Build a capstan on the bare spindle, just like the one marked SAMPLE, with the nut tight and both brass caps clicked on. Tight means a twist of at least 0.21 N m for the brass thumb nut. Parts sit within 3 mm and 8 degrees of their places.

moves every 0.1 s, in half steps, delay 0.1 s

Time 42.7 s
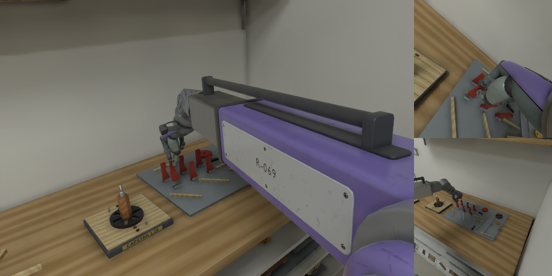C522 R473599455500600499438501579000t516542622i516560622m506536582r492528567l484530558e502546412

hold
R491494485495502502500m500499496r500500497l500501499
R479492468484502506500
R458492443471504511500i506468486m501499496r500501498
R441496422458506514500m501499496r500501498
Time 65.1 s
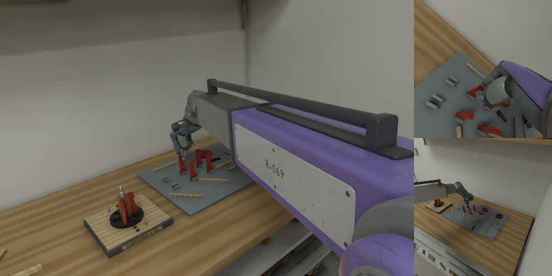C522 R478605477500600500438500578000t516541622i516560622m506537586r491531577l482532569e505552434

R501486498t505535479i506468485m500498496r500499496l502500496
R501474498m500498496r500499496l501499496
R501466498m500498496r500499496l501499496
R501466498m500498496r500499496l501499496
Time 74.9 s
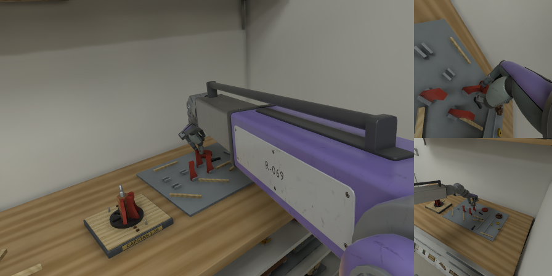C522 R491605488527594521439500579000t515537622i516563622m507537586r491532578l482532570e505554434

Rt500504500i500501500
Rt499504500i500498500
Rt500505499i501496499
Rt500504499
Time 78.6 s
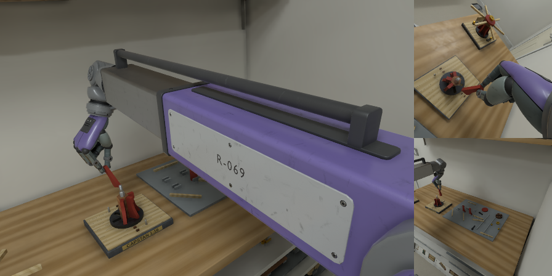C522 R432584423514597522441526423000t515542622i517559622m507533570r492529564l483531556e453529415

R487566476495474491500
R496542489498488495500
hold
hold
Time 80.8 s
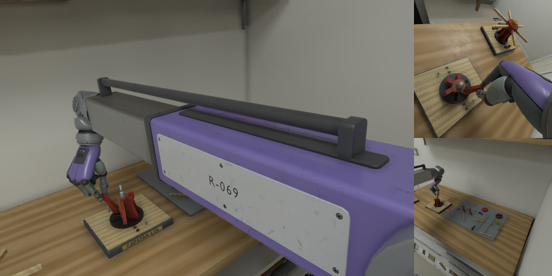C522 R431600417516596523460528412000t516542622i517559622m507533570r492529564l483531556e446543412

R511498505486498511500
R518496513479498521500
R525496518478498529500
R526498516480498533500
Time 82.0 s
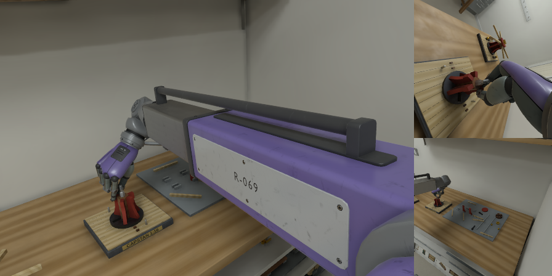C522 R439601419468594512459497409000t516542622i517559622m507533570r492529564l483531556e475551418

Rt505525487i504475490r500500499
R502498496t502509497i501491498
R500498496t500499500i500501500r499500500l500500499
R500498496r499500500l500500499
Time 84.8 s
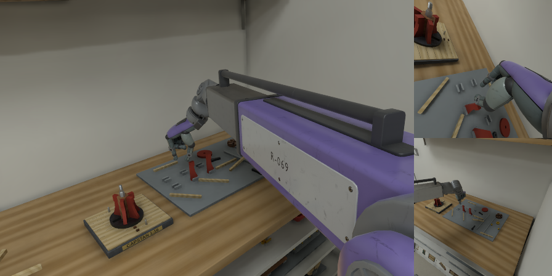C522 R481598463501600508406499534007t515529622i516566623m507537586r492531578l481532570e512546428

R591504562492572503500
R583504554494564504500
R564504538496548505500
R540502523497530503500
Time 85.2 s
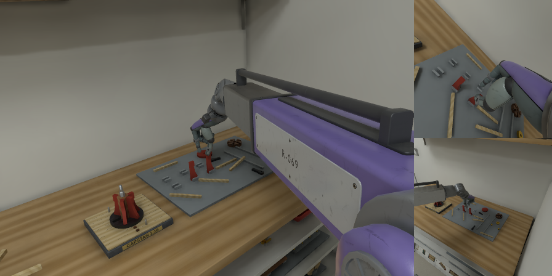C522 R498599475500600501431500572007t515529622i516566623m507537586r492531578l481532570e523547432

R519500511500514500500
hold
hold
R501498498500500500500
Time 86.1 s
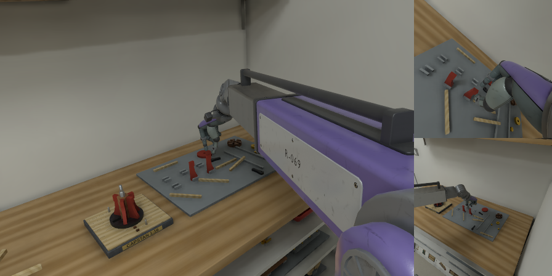C522 R501600477499600500438500579007t515529622i516566623m507537586r492531578l481532570e525548433

R499524497
R501516498
hold
hold
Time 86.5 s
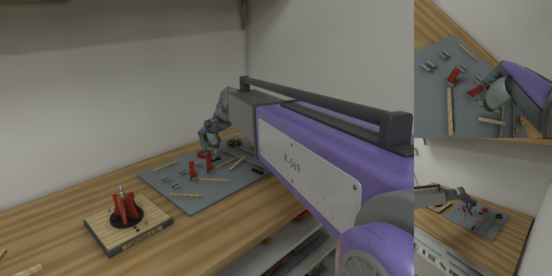C522 R501605476500600500438500579007t515529622i516566623m507537586r492531578l481532570e525552432

Rt500502500i500498500
Rt500505500i500495499
Rt500505500i500495499
Rt500505500
Rt500504500i500502500
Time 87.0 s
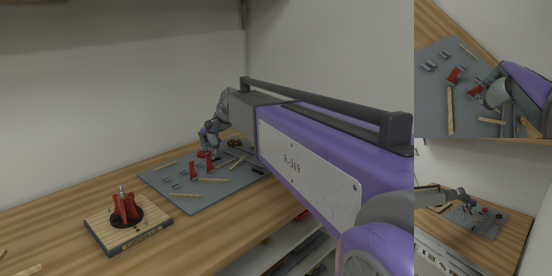C522 R501605476500600500438500579001t515533622i516562622m507537586r492531578l481532570e525552432

Rt500504500
Rt500504500i500503501
Rt500504500i500503501
Rt500504500i500501500
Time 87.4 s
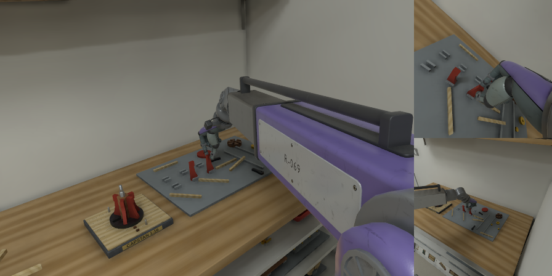C522 R501605476500600500438500579000t515538622i516564622m507537586r492531578l481532570e525552432

Rt500504500i500497500
Rt500505500i500497500
Ri500499500
Ri500498500
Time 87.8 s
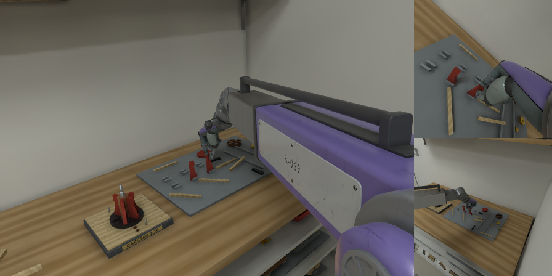C522 R501605476500600500438500579000t516540623i516563622m507537587r492531578l481532570e525552432

Ri500495499
hold
Rt500510496i501494499r500500499l501500500
Rt502523489i503482495m500498497r500499496l501499497
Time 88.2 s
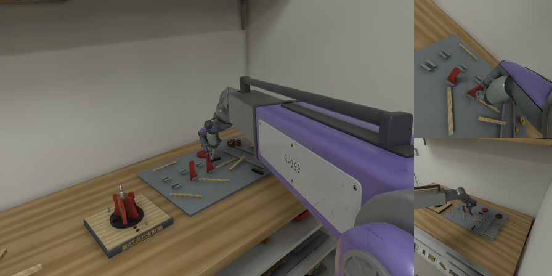C522 R501605476500600500438500579000t516540624i516561622m507538587r492531578l481532570e525552432

Rt504533480i505471488m500498496l502499496
R501496498t505535478i506469486m500498496r500499496
R501484498t505535478i506468485m500498496r500499496l502500496
R501472498t505535479m500498496r500499496l501499496
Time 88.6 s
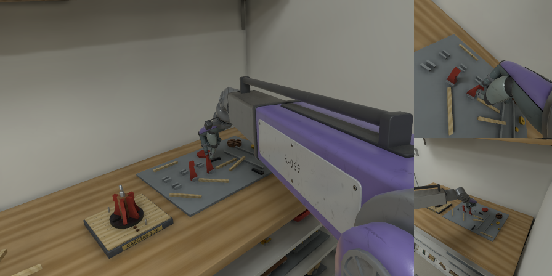C522 R501605476500600500438500579000t516542622i517560622m506537586r492531575l482531567e525552432

R501466498m500498496r500499496l501499496
R501468498m500498496r500499496l501500496
R500478500m500498496r500499496l501500497
Rm500498496r500499496l501500497
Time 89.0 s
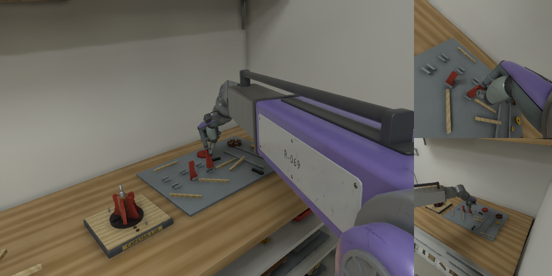C522 R501599476500600500438500579000t516542622i516560622m506537583r492529570l483530561e525547432

Rm501499496r500499496l500500498
R501498498m501499496r500500496
hold
Rm500499496r500500497l500501499
hold
Rm500499496r499501498
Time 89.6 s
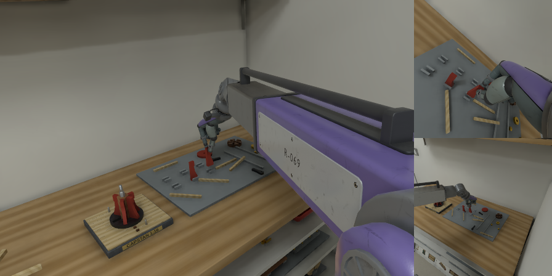C522 R501598476500600500438500579000t516542622i516560622m506536578r492528564l483531557e525546432

R499498497m500499496l501500500
hold
Rm500499496
hold
hold
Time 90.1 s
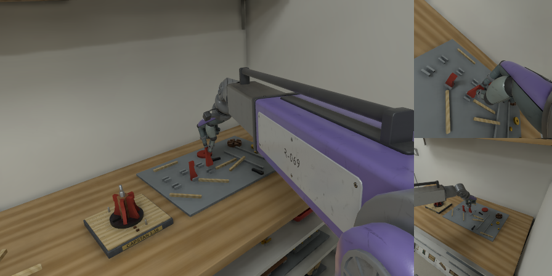C522 R501598476500600500438500579000t516543622i516560622m506535573r492529564l483531556e525546432

R501496498m500499498
R501494498
R501494498
Rm501499498
hold
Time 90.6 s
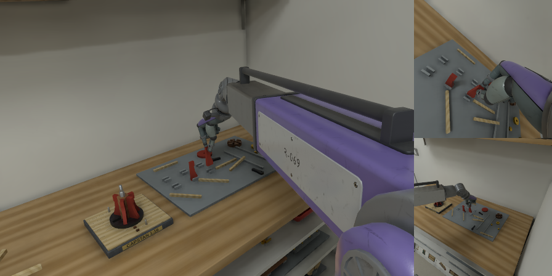C522 R501598476500600500438500579000t516543622i516560622m506534572r492529564l483531556e525546432

hold
B501497500
B502488500
B505475500
B507462500
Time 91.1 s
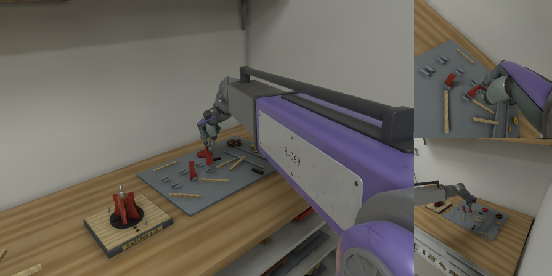C522 R502597477500600500438500579000t516543622i516560622m507534571r492529564l483531556e526546433

B509451500
B510444500
B512440500
B512438500
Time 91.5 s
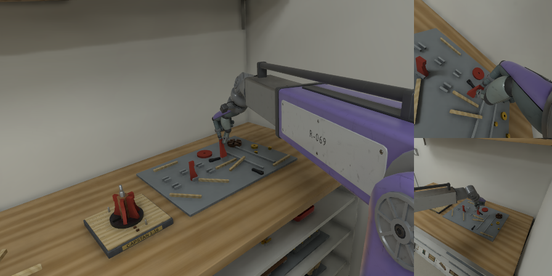C522 R516598492500600500438500579000t516543622i516560622m507534571r492529564l483531556e540546448

B511440500
B510445500
B509454500
R499496497 B506466500
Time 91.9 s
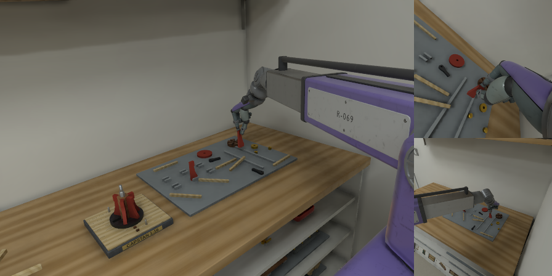C522 R533598512500600500438500579000t516542622i516560622m507534571r492529564l483531556e557546467

B504479500
B502491500
hold
hold
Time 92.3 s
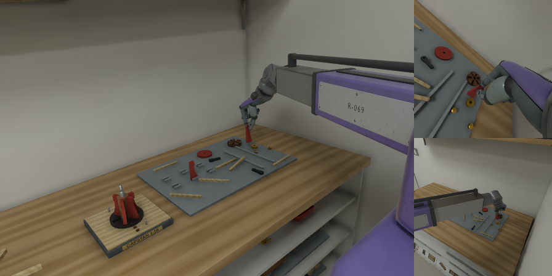C522 R540598519500600500438500579000t516542622i516560622m507534571r492529564l483531556e564546475

hold
hold
hold
R499498497
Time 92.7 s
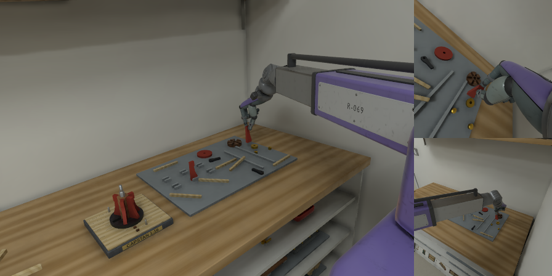C522 R540598519500600500438500579000t516542622i516560622m507534571r492529564l483531556e564546475

R485496489499496502500
R466496478500490504500
R435496459498480508500
R412496442499472513500
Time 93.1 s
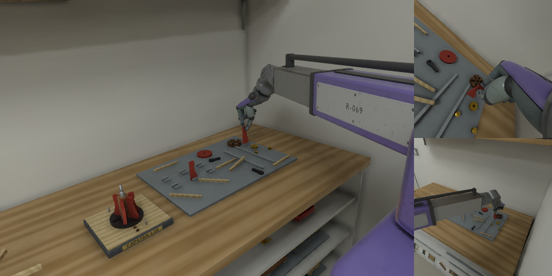C522 R535597516498600500435499576000t516542622i516560622m507534571r492529564l483531556e562546474

R398496431498468514500
R396498425496468514500
R393498422493466515500
R396498421493466515500
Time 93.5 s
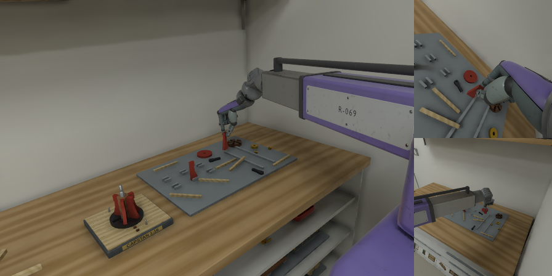C522 R517597505491600497422495562000t516543622i516560622m507534571r492529564l483531556e552547467

R397498417492466516500
R401498414493466515500
R402498413491466514500
R401498408490466513500
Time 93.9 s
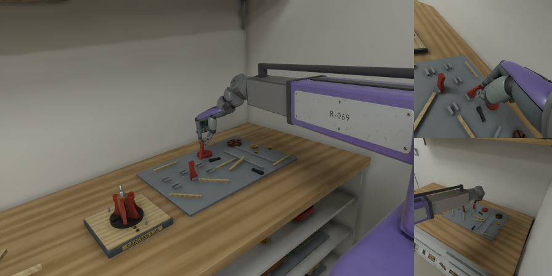C522 R494597486483598489409489541000t516543622i516560622m507534571r492529564l483531556e540549461

R406500408489466515500
R409500405489466515500
R412500404488466512500
R413498402488466512500
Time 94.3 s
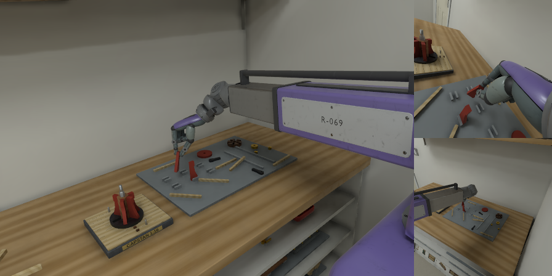C522 R475597468479595478403483520000t516543622i516560622m507533571r492529564l483531556e526552455

R414498401486464511500
R415500397486464511500
R420500397485464509500
R426500402486466507500
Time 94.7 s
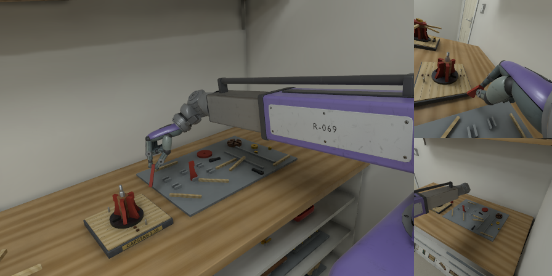C522 R460597450479592467402478501000t516543622i516560622m507533571r492529564l483531556e511555449

R443500423489474506500
R464498448491482505500
R484498473
hold
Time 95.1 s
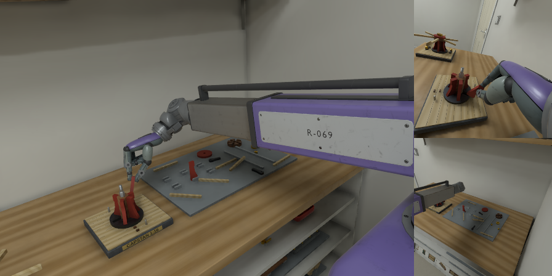C522 R448598434483588456405474484000t516543622i516560622m507533571r492529564l483531556e498558444

hold
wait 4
R504496502
hold
hold
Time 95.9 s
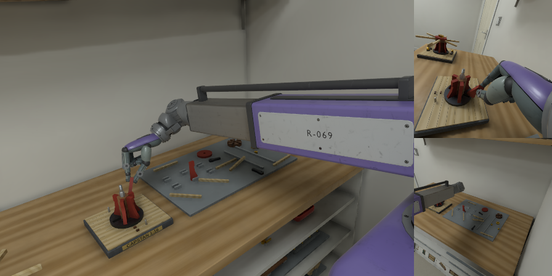C522 R448598433483588456405474484000t516543622i516560622m507533571r492529564l483531556e497559443

hold
R498498495500498500500t506534480
R494498489499496502500
R497504483
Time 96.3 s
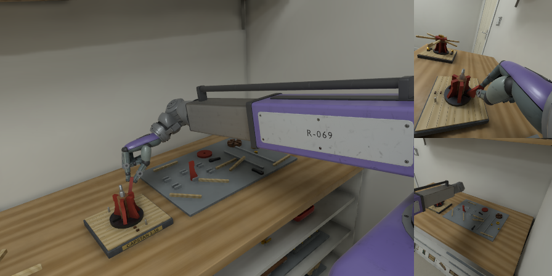C522 R447598433484588456405474483000t516542622i516560622m507533571r492529564l483531556e497558443

R502510481
R504514486
R503512493
R503506497501500498500
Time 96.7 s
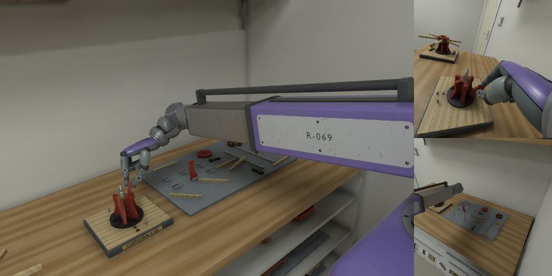C522 R447600430483588455405473482000t516542622i516560622m507533571r492529564l483531556e496560441

R503500497503500495500
R496496494509502484500
R488494488516502474500
R482492483524502472500
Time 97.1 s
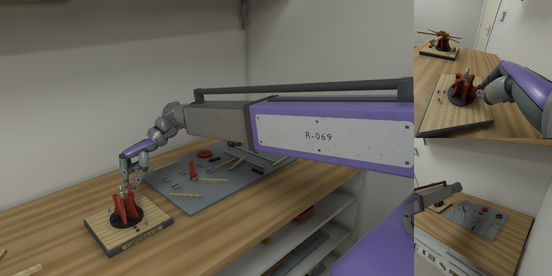C522 R447601430487590457404478482000t516542622i516560622m507533571r492529564l483531556e495559440

R482492481530502474500
R489494475534502483500
R496496472539502492500
R503502470541502501500
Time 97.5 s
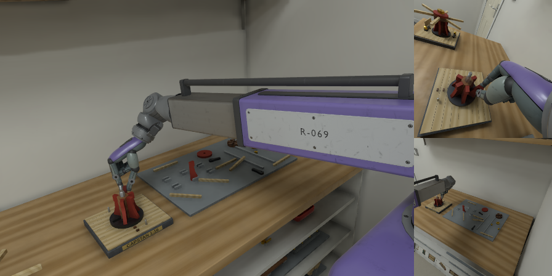C522 R444600426503597475402498482000t516542623i516560622m507533571r492529564l483531556e487551430

R505506474538500504500
R506504483524500505500
hold
R503498499504500502500
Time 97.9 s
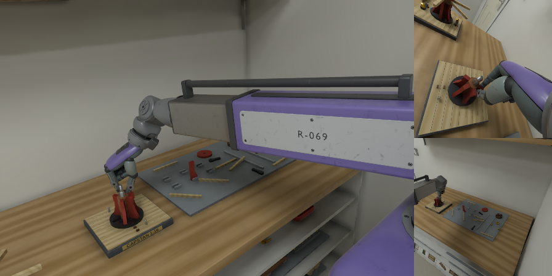C522 R444601422502600499402501482000t516542623i516560622m507533571r492529564l483531556e489549415

hold
hold
R502498501t502518492i503483495
R500498500t499500500i500501500m500500501r499500500l499500500
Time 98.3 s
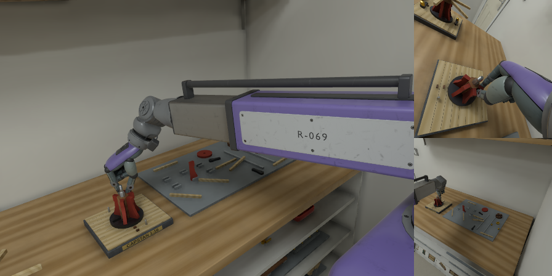C522 R444601422501600500402501482000t516542623i516560622m507533571r492529564l483531556e489549414

R498498499t500499500m500500501r500500501l499500500
Rm500500499r501500500l501500500
R500496500t501500499i499500500m500500499r501500500l501500500
Rt500500499i499501500
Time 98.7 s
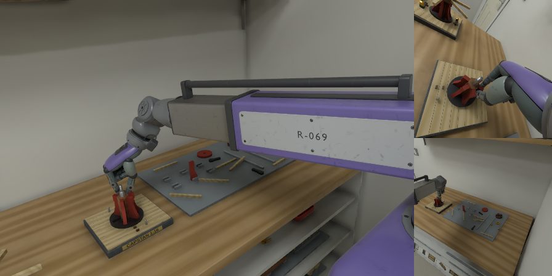C522 R443602422501600500402501482000t516540623i516562622m507534571r492529564l482531556e488549414

Rt500496499i499505500m500500501r499500500l500500501
Rt499491499i499507501m500501507r499499505l500499505
Ri499505501r499501510l500500509
Rt499495500i500501500m499502510l500501510
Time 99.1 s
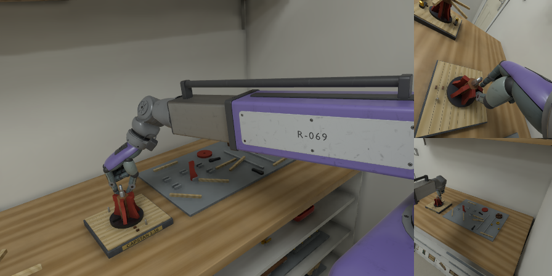C522 R443601422501600500402501482002t516534622i515567623m507534575r492528568l482530559e488548414

Ri500498500r500502506
R503492503i501497500m499501506r500501503l500501505
R502474510t500501500i500497500m500501504r500501503
R515464529500510500500t500498500i499500500m500501503
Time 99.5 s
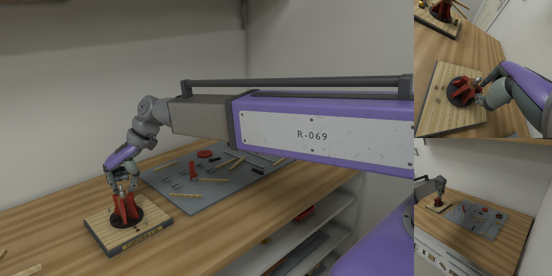C522 R443601422501600500402501482005t515531622i515566623m506535583r492531576l482531567e488548414

R544472562500536500500i500501500l500501502
R574490587499560502500i500501500l500501502
R593502600499570502500
R603504602502574501500
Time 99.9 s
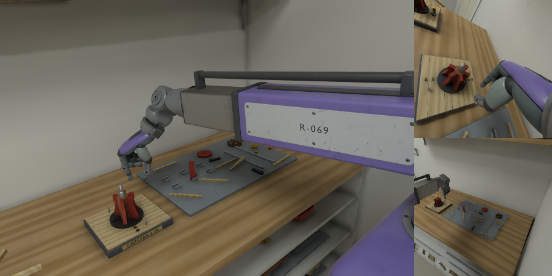C522 R453597436501600499400501510007t515529622i515566623m506536586r491531578l482532570e496544418

R606506600502572501500
R609506594502572501500
R613506590503572499500
R603504578503566499500
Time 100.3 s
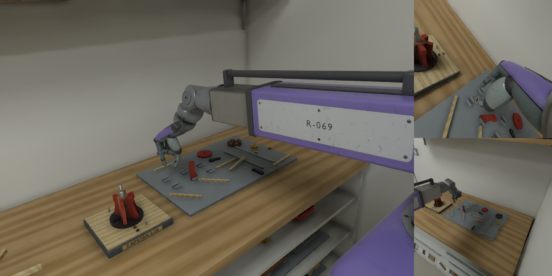C522 R473598455499600499417500555007t515529622i515566623m506536586r491531578l482532570e512546423

R581502559503550499500
R553502538503532499500
R527500517503516499500
hold
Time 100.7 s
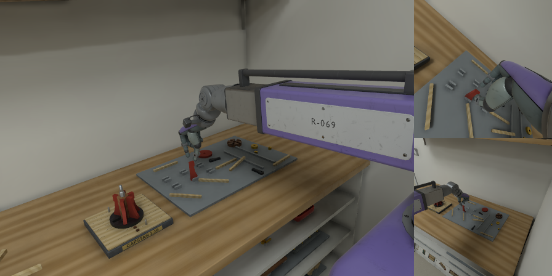C522 R487599466499600500437500578007t515529622i515566623m506536586r491531578l482532570e522546426

hold
hold
hold
R501510498501502498500
R501522498
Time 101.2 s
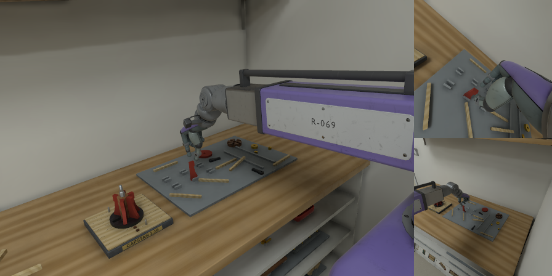C522 R487599466499600500438499579007t515529622i515566623m506536586r491531578l482532570e522547425

R501530498499502497500
R502526501
R502516501
hold
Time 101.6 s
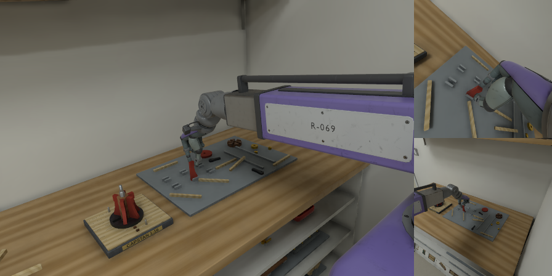C522 R487604466501600500439501579007t515529622i515566623m506536586r491531578l482532570e521551425

hold
Rt500502500i500502500
Rt500505500i500498500
Rt500505500i500499500
Rt500505500i500498500
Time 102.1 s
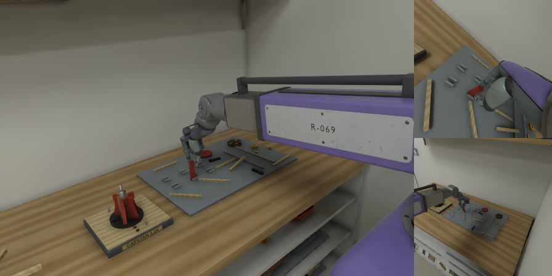C522 R487605466501600500439501579006t515531622i515566623m506536586r491531578l482532570e521551425

Rt500504500i500497500
Rt500504500i501496499
Rt500504500i501495499
Rt500504500i500499500
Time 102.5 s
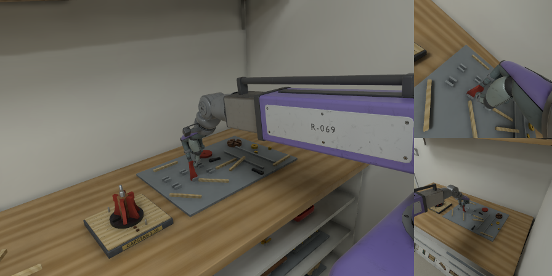C522 R487605466501600500439501579000t515536622i516563622m506536586r491531578l482532570e521551425

Rt500504500i499503501
Rt501505498i500502500
Rt502520491i503484495m500498497r500499496l501499498
Rt504530483i505471489m500498496l501499496
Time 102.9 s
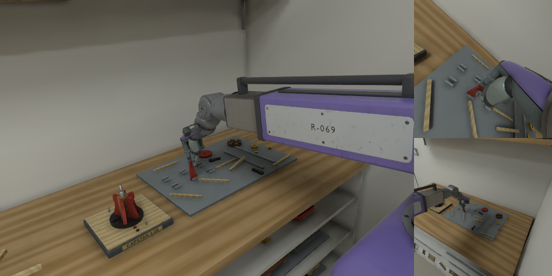C522 R487605466501600500439501579000t515539622i516563622m506537586r491531578l482532570e521551425

R501496498t504532482i505469487m500498496r500499496l502499496
R501486498m500498496r500499496l502500496
R503474499m500498496r500499496l502500496
R502466501m500498496r500499496l501499496
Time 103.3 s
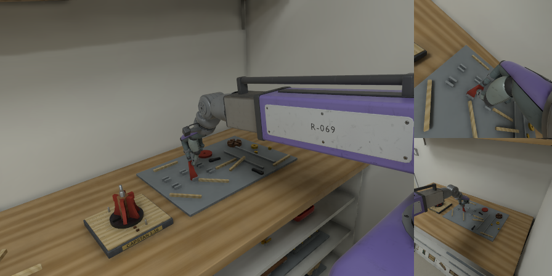C522 R487604466501600500439501579000t516543621i517560622m506536584r492530574l483531565e521551425

R502466501m501498496r500499496l501499496
R501478498i505470487m501498496r500499496l500499496
Rm501498496r500499496
Rr500499496l500501498
